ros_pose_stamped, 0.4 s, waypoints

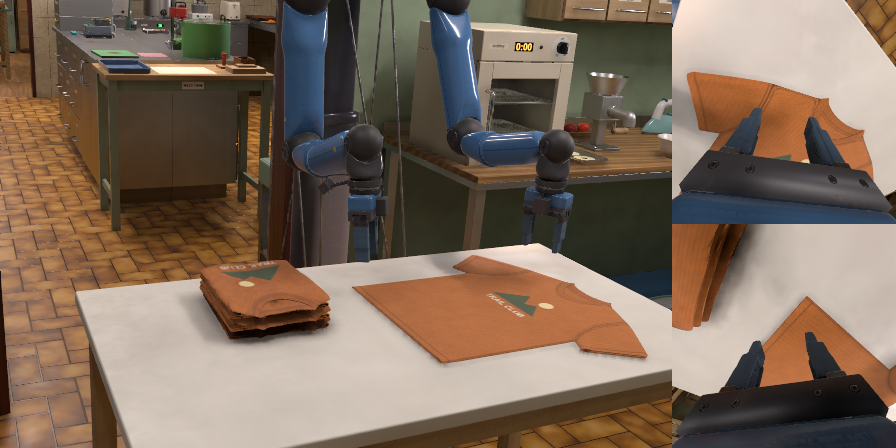R 440 -278 101, 14 2 -99, -61 79 -7, 58. L 530 155 85, -1 0 -100, 95 30 -1, 61. Base. Camera 1629 -1239 642, -77 57 -30, 58 81 6
right_pose: {position: {x: 0.4395, y: -0.2775, z: 0.1012}, orientation: {x: -0.327, y: 0.942, z: -0.015, w: 0.068}}
right_gripper: {position: 0.0580}
left_pose: {position: {x: 0.5303, y: 0.1548, z: 0.0846}, orientation: {x: -0.591, y: -0.806, z: 0.002, w: 0.002}}
left_gripper: {position: 0.0610}
base: {forward: 0.0000, left: 0.0000, turn_left: 0.000}

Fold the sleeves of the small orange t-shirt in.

right_pose: {position: {x: 0.4506, y: -0.2667, z: 0.0834}, orientation: {x: -0.488, y: 0.872, z: -0.008, w: 0.038}}
right_gripper: {position: 0.0540}
left_pose: {position: {x: 0.5366, y: 0.1614, z: 0.0758}, orientation: {x: -0.683, y: -0.731, z: 0.001, w: 0.000}}
left_gripper: {position: 0.0570}
